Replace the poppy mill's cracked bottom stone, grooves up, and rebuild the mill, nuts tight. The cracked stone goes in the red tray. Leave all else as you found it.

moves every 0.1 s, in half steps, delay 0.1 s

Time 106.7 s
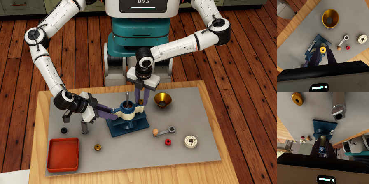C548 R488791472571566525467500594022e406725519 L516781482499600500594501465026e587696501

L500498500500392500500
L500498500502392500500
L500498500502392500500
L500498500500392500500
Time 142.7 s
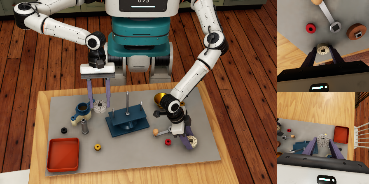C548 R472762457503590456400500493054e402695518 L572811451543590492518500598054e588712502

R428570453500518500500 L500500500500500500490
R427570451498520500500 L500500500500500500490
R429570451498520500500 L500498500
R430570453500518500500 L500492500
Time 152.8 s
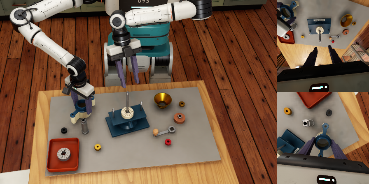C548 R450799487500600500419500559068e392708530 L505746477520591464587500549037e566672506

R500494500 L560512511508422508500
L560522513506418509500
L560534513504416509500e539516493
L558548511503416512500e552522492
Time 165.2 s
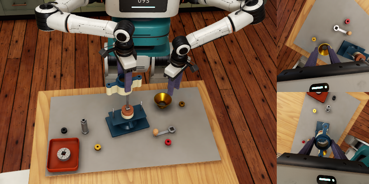C548 R499747478500600500464500593068e428685503 L554782499500600500438500422041e621683517

L550584521500484498500e535564519
L539566518500488498500e534562521
L527542512500492500500e525548521
L513522505498496500500e518530514
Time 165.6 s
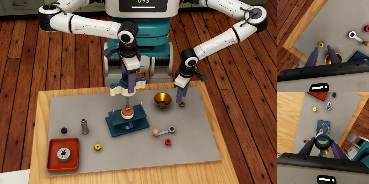C548 R501748477500600500467500594068e430685502 L565800503500600500448500415041e628696521

Le506514507
hold
hold
hold
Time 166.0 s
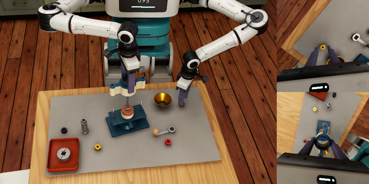C548 R501748477500600500467500594068e430685502 L567803504500600500449500414041e631700523

hold
hold
R500494500
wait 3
R502504500 L500508502
R502516500500500502500 L500518502500498500500
R500536500 L502528501
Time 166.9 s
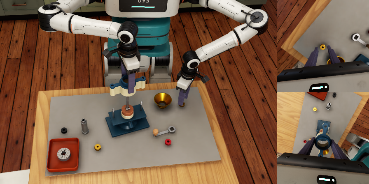C548 R501748477500600500467501594068e430685502 L567804504500600499449499414041e631701523

R500552500 L500532500
R498562500 L500528500
R500562500 L500518500500500500460
R500554500 L500510502
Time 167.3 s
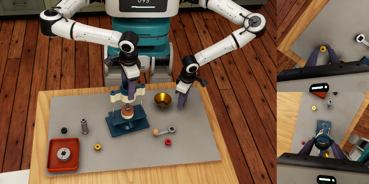C548 R501760477499600500467500594068e430691501 L567810504500600500450500413041e630704522

R500542502
R500530502
R500520502 L500498500
R500514500
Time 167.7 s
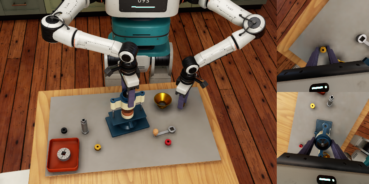C548 R501770477500600500467500594068e430696501 L567811504500600500450500413035e629705522

R500510500
hold
R500498500
L500492500
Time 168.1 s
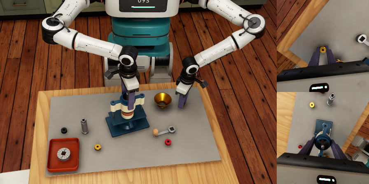C548 R501774477500600500467500594068e431698501 L567811504500600500450500413026e629705522

L500484500
L500476500
L500470502
L500472502
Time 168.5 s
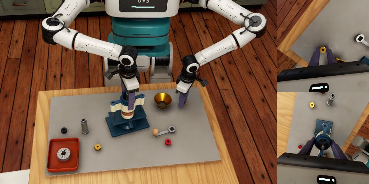C548 R501774477500600500467500594068e431698501 L567808504500600500450500413026e630703523

L498480500
L500490500
Le497492497
hold
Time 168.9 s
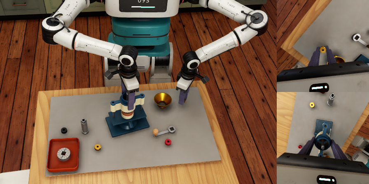C548 R501774477500600500467500594068e431698501 L567804504500600500450500413026e631701524

hold
R500506500
R500520500
R500536502
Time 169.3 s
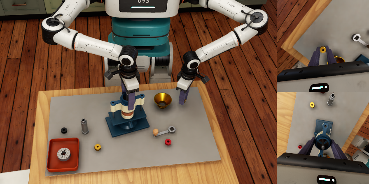C548 R501775477500600500467500594068e431699501 L567804504500600500450500413026e631700523

R500544502
R500538500
R500524500
R500516502
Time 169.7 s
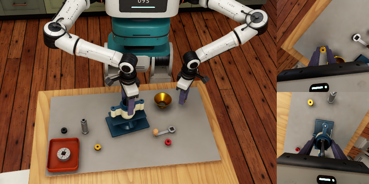C548 R501784477500600500467500594068e431704500 L567804504500600500450500413026e631701523

R500512502
R500504500
hold
R500496500
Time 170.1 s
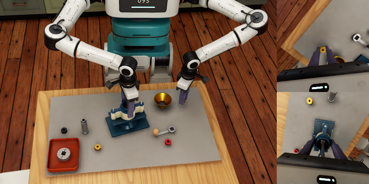C548 R501788477500600500467500594068e431705500 L567804504500600500450500413026e631701523

hold
R500500500500500500518
hold
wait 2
R500498502
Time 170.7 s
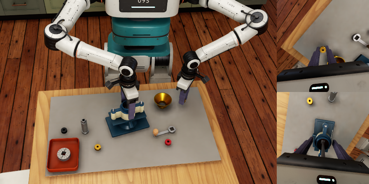C548 R501788477500600500467500594086e432705500 L567804504500600500450500413026e631701523

R500488502e498488500
R500474500e498478499
R500452500
R498432500 L498496500
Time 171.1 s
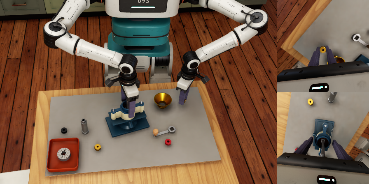C548 R501785477500600500467500594086e431703500 L567804504500600500450500413026e631701523

R500422500 L491486496
R500424502 L482480492
R500422500 L465462483e474478475
R500424498e499462502 L449444477e462468470
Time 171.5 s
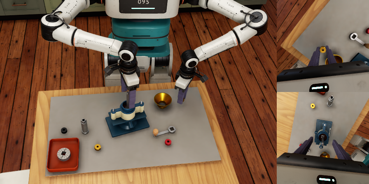C548 R501767477500600500467500594086e430695501 L564800503500600500450500413026e630700522

R498432499 L436430472e450466462
R494444499501500496460 L427424468e444466462
R484462493505502485460 L417426462e435466460
R473488492511500475460 L409438460e425474458
